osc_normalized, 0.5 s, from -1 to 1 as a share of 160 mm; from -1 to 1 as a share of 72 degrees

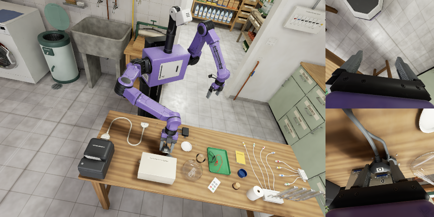R 622 -295 907, 27 -21 -94, 60 80 -1, 53. L 391 274 965, 0 0 -100, 0 100 0, 94. Base. Camera 980 -683 1790, -54 44 -72, 49 86 16

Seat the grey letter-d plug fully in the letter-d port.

[0.082, -0.065, 0.000, 0.009, 0.001, -0.005, 0.08, 0.000, 0.000, 0.000, 0.000, 0.000, 0.000, -1.00, 0.000, 0.000, 0.000]
